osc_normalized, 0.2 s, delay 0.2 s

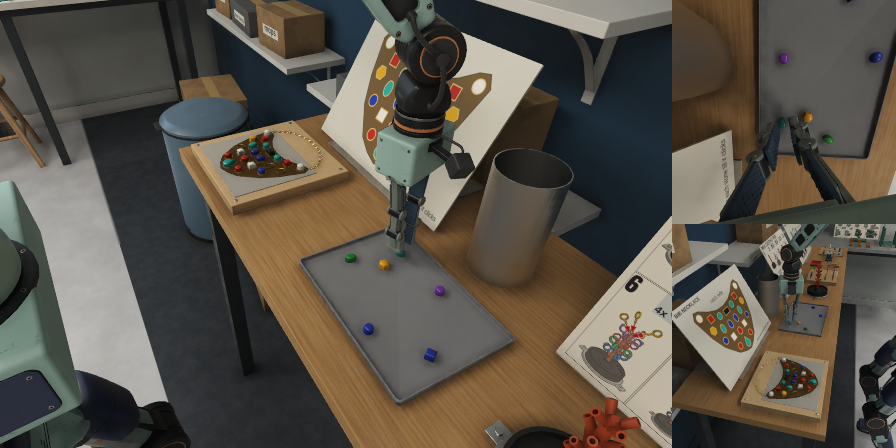R 543 -12 47, 0 -1 -100, -97 -23 1, 18. Base. Camera 163 -380 489, 44 64 -63, 83 -56 2

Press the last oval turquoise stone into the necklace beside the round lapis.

[0.000, 0.000, 0.000, 0.000, 0.000, 0.000, 0.75, 0.000, 0.000, 0.000]
